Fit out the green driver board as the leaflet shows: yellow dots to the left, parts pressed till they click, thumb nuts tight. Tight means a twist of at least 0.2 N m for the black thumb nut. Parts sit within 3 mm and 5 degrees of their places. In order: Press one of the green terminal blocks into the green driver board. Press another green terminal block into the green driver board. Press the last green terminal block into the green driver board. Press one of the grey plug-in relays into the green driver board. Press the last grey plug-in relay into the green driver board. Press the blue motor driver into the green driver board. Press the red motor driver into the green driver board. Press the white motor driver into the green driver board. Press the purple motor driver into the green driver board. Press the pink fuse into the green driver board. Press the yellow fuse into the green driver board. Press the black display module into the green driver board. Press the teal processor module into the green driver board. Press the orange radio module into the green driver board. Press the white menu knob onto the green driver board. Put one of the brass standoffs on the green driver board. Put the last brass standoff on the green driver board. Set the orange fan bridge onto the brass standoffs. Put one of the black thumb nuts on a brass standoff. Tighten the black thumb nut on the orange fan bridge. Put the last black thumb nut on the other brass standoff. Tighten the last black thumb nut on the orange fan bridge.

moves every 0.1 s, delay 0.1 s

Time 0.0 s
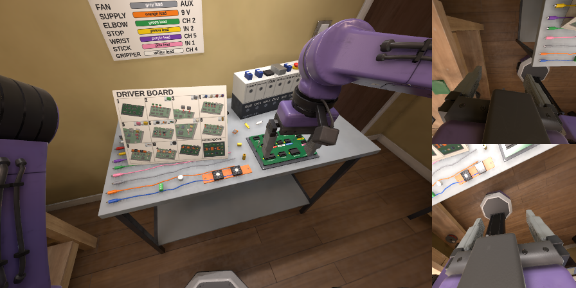C547 R543577316500600500600500504094e607521262 L355584317500600500600500504094e435529291

hold
R500498500 L500498500
R500492500e500492500 L500492500e500492500
R500483500e500483500 L500483500e500483500
R500474500e500476499 L500474500e500475499
R500471499e499474499 L500471499e500474498
R500471499e499475498 L500471499e499474498
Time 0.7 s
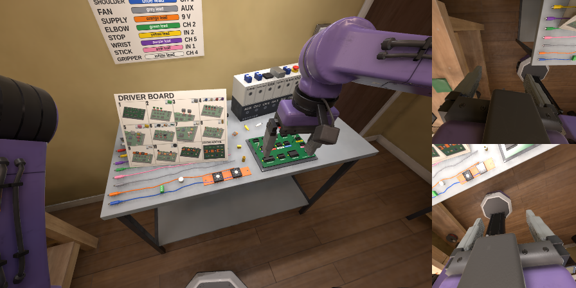C547 R543576316500600500600500505094e607521262 L355583317500600500600500504094e435528291

R500475500e500476499 L500475500e500476499
R500478500e500477500 L500478500e500477500
R500478500e500477501 L500479500e500478501
R500478500e500477500 L500478500e500477501
R500477500e500477500 L500477500e500477501
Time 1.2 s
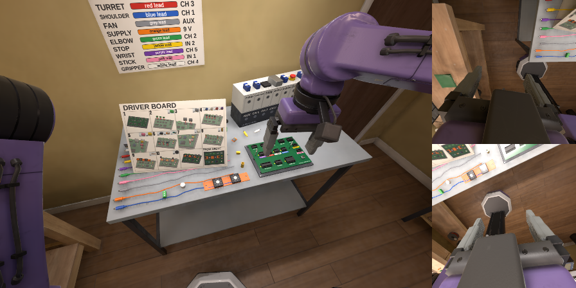C547 R543575316500600500600500505094e607521261 L355582317500600500600500504094e434528291

R500481500e501478501 L500480500e501478501
R500487500e502484502 L500487500e501484502
R500495500
hold
hold
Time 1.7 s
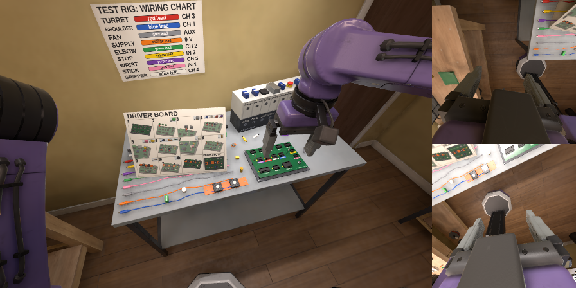C546 R543577316500600500600500504094e607522262 L355584318500600500600500504094e435529291

hold
hold
hold
Le497488490
L500500500e492477480
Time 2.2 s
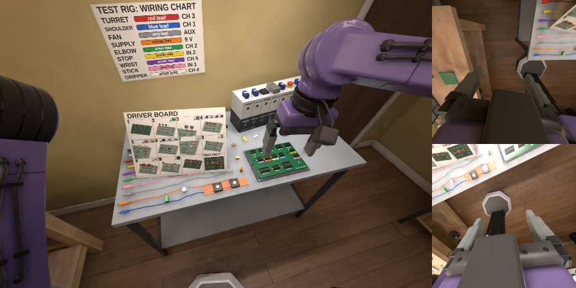C547 R543577316500600500600500505094e607521262 L355584318500600500600500504094e435529291

Le488471472
Le485473470
L500499499e483475469
Le480478468
Le478481467
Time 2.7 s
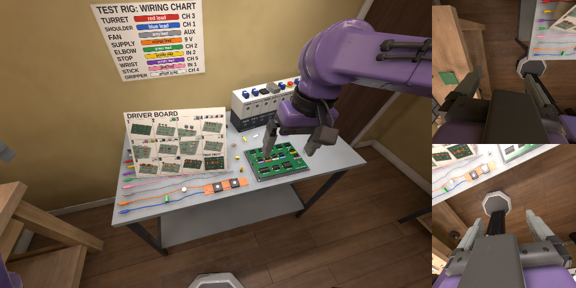C547 R543577316500600500600500505094e607521262 L355584317500600500600500504094e429517280

Le479486471
hold
hold
hold
L502500501500500500460
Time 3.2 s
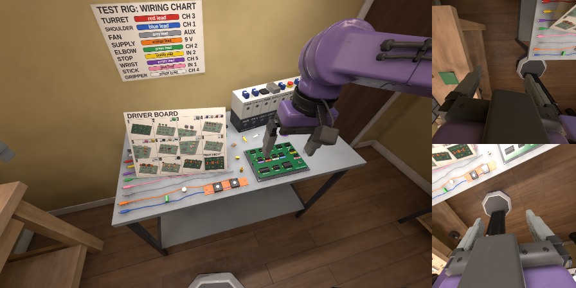C547 R543577316500600500600500505094e607521262 L355584318500600500600500504094e422512270

L505503501500503500460
L510508501500507500460
L519514501500514500475
L527520502500521500500
L534525503500529500500
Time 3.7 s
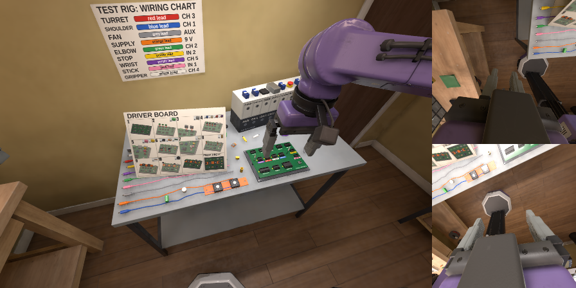C547 R543577316500600500600500505094e607521262 L358587318500600500600500496029e424511269

L539529505500535500500
L542532505500538500500
L543532505500538500500
L543532504500538499500
L543532504500538499500
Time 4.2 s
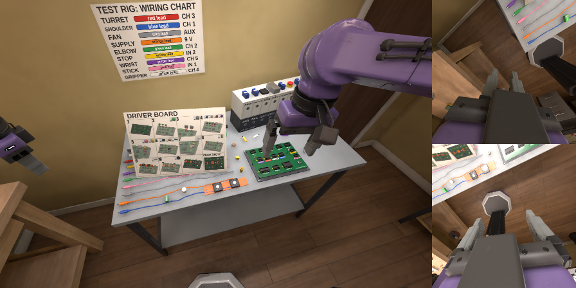C547 R543577316500600500600500505094e607521262 L376600320500600500583500445029e429508266

L542532504500538499500
L542533504500538500500
L542532504500538500500e501502505
L543532505500538500500
L543532505500538500500
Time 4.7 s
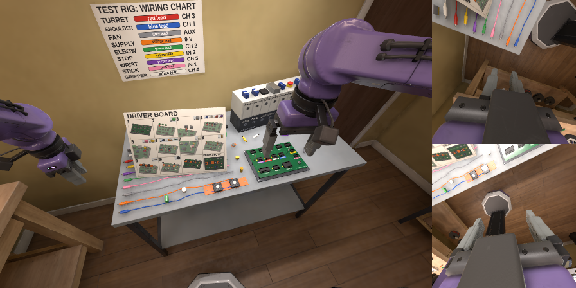C547 R543577316500600500600500505094e607521262 L396616322500600500535500406029e429508266

L543533505500538499500
L542533504501538499500
L542533504501538499500
L542533504501538500500
L542533504500538500500e505515522
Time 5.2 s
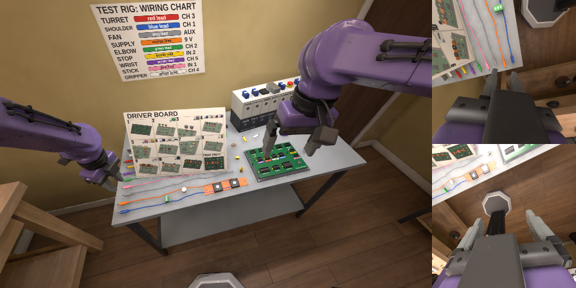C547 R543577316500600500600500505094e607521262 L416631324500600500474500403029e428512272

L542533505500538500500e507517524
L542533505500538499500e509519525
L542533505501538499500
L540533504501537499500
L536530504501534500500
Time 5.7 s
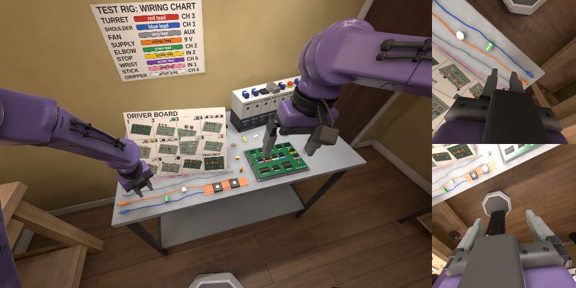C547 R543577316500600500600500505094e607521262 L435647326500600499422499437029e432520283

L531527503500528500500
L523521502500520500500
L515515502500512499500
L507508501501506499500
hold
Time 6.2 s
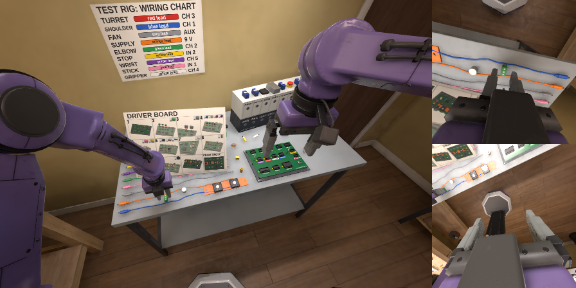C547 R543577316500600500600500505094e607521262 L449659327500600499403500474029e437529291

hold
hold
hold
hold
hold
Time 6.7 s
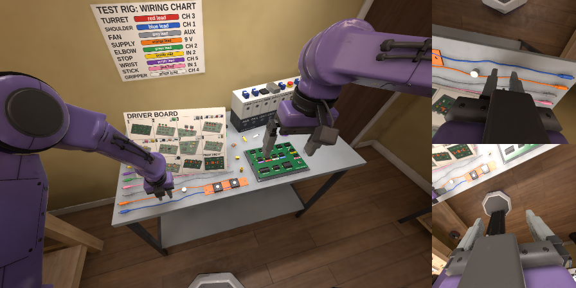C547 R543577316500600500600500505094e607521262 L449660327500600500403500476029e437529292

L498496502
L495492504
L487491511500499500500
L479493517500498500500
L473499521
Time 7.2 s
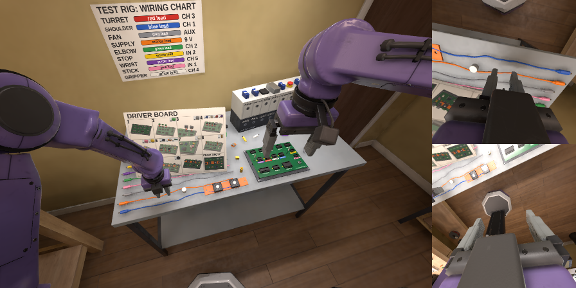C547 R543577316500600500600500505094e607521262 L446657330500600500403500475029e435529291

L472503521500498501500
L479507516
L489508509
L496506503
L499503501500500500500
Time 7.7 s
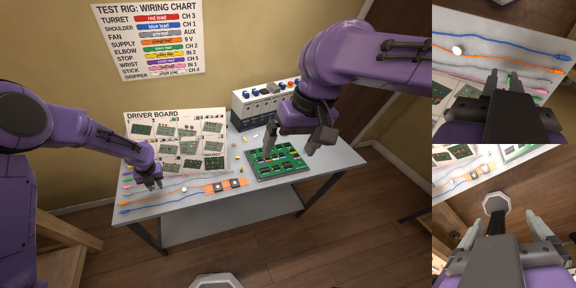C547 R543577316500600500600500505094e607521262 L437659337500600500404500473029e428533293

hold
hold
hold
hold
hold
L497499502
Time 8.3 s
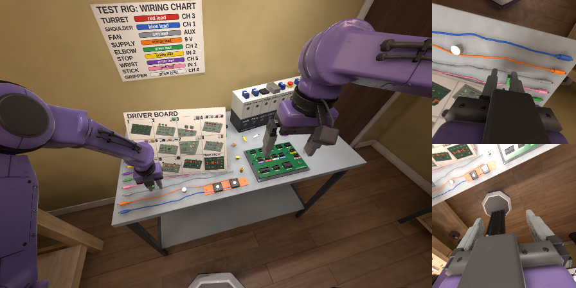C547 R543577316500600500600500505094e607521262 L437660337500600500404500473029e427534294

L493500506
L487500511
L484500514
L484500513
L488500510
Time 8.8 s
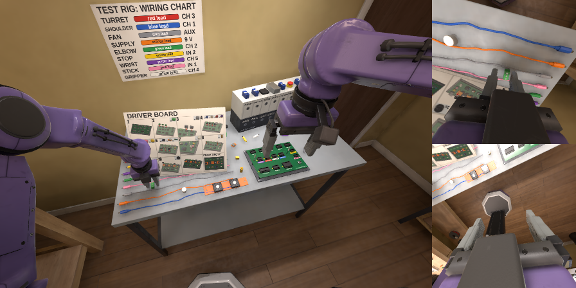C547 R543577316500600500600500505094e607521262 L432660342500600500404500473029e424535294

L494500505
hold
hold
hold
hold
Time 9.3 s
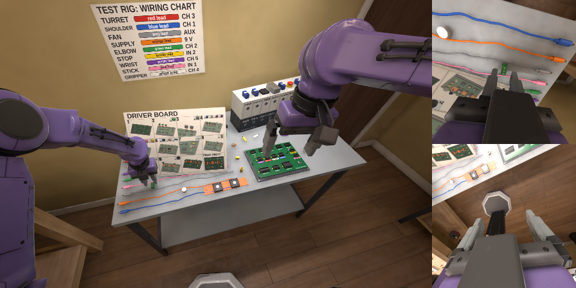C547 R543577316500600500600500505094e607521262 L430660343500600500404500473029e422537295

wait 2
L500505500
L500510500500499500500
L500515500
L500516500
L500514499500499500500
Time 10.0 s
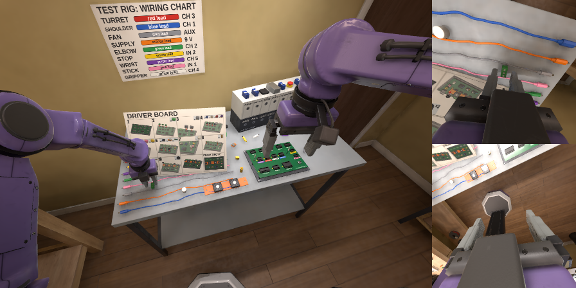C547 R543577316500600500600500505094e607521262 L430663344500600500404500472029e423539296

L500509500
hold
hold
hold
L500500500500500500471
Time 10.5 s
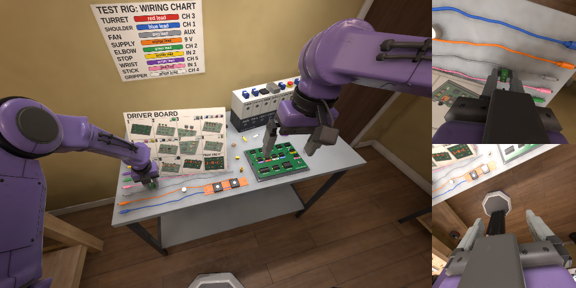C547 R543577316500600500600500505094e607521262 L430667343500600500404500471029e423542298

hold
hold
hold
L500496499e503496499
L500489499e502491496
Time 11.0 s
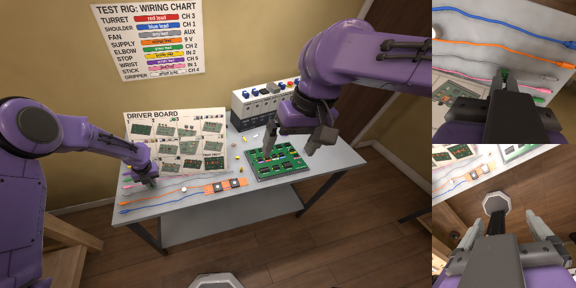C547 R543577316500600500600500505094e607521262 L430667343500600500404500471012e423542298

L500476500e500482490
L500461500e497473483
L500448500e497466477
L500441499e496463473
L500439499e496466471
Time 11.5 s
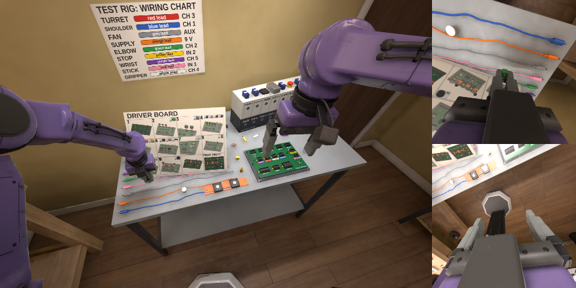C547 R543577316500600500600500505094e607521262 L430651343500600500404500471012e423532292

L500441500e496470471
L500450500e497477475
L500463500e498484482
L500479500e499491490
L500491500e500496496
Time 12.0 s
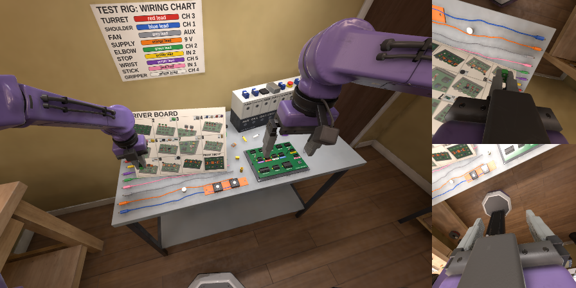C547 R543577316500600500600500505094e607521262 L430628343500600500404500471012e421519280

Le500499499
hold
hold
hold
L500499500 B500500497
B500500489
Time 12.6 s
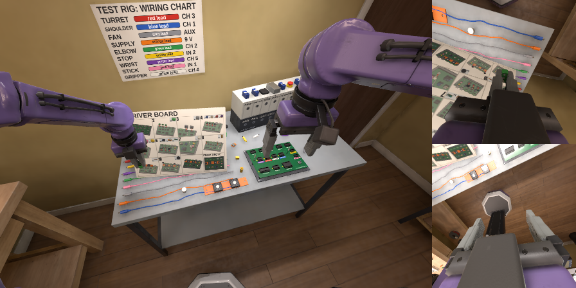C547 R543577316500600500600500505094e607521262 L430627343500600500404500471012e421519279

B500500477
L502500501 B500500464
R503500499 B500500453
B500500443
B500500435
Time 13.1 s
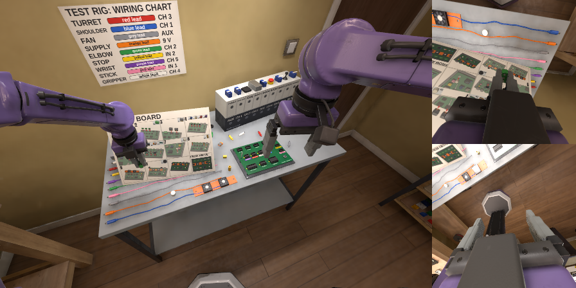C547 R543577316500600500600500505094e606521264 L430627344500600500404500471012e420519277

L501500500501501500500 B500500429
B500500424
B500500421
B500500421
B500500423
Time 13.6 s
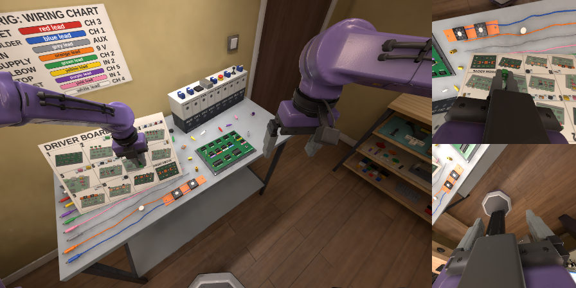C547 R543577316500600500600500505094e606522265 L431627344500600500404500472012e420519277

B500500426
B500500431
B500500438
B500500447
L499500499 B500500457
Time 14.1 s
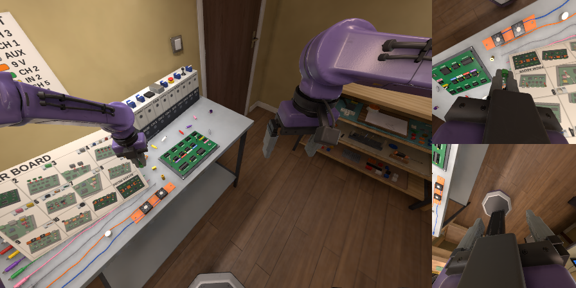C547 R543577316500600500600500505094e606522264 L431627344500600500404500472012e420519277

R499500500 B500500468
B500500480
R498500500 L498500499 B501500493
B509500501
R498500501 L498500500 B522500505
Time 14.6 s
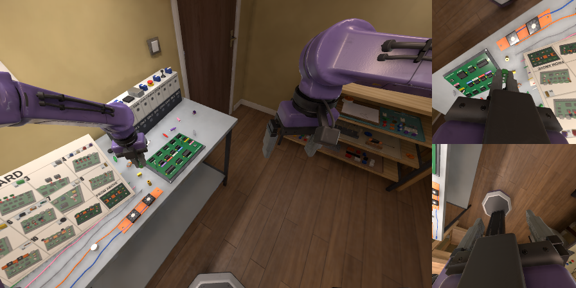C546 R543577316500600500600500505094e607522262 L430627343500600501404500472012e421519279

L499501503499499500500 B536500508
B547500510
B556501512
B561501513
B562501512
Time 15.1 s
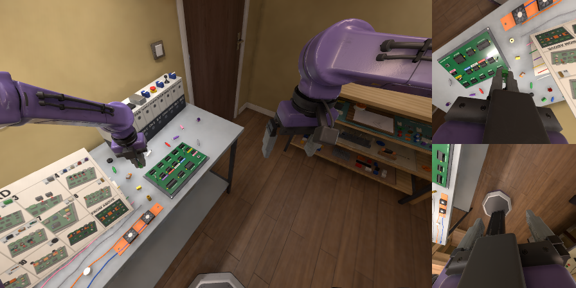C547 R543577316500600500600500504094e607521258 L430627343500600500404500471012e422518276

B558501510
B551500509
B541500507
B528500506
B513500504
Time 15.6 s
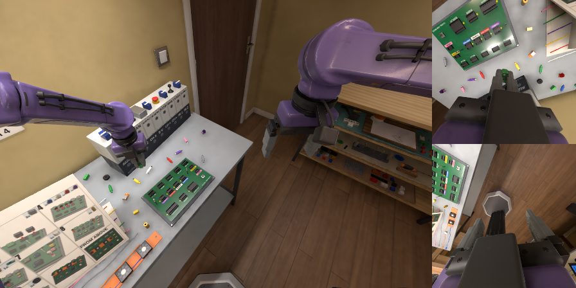C547 R543577316500600500600500505094e607521258 L430627343500600499404500471012e422518276

hold
hold
hold
hold
hold
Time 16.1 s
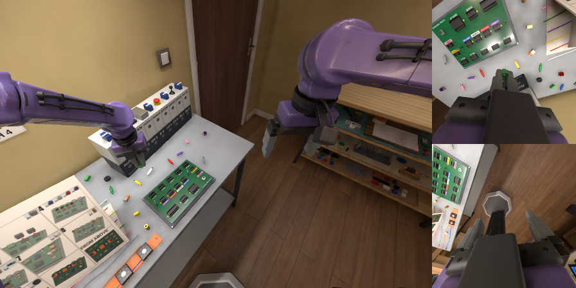C546 R543577316500600501600500505094e607521263 L430626344500600500404500471012e421519280

hold
hold
hold
hold
hold
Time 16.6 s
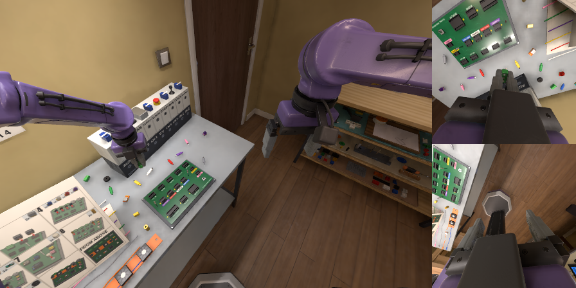C546 R543577316500600500600500505094e607521262 L430626343500600500404500471012e421519279

hold
L500503499500496500500
L501505497500491500500
L501508494500483500500
L502511493500475500500
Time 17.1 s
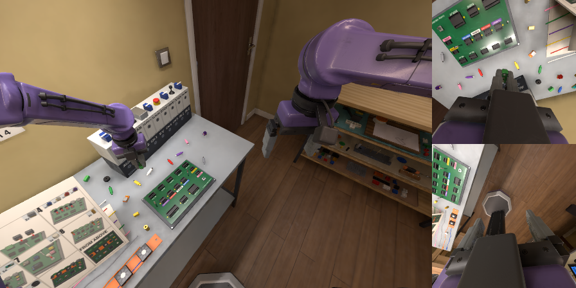C547 R543577316500600500600500505094e607521262 L430628343500600500407500464012e422518279

L502514492500469500500
L502516492500465500500
L502516492500464500500
L502517491500463500500
L502517491500463500500
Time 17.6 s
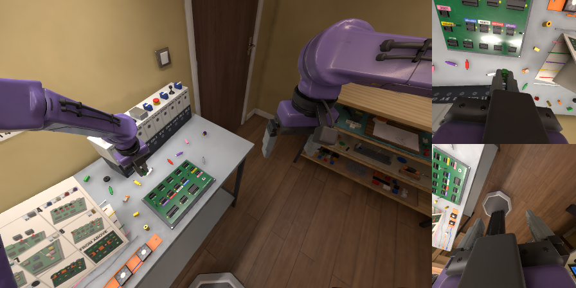C547 R543577316500600500600500505094e607521262 L431635339500600500437500422012e429519281

L502517491500463500500e522504507
L502516491500464500500
L502516492500464500500
L502517492500463500500
L502517492500463500500
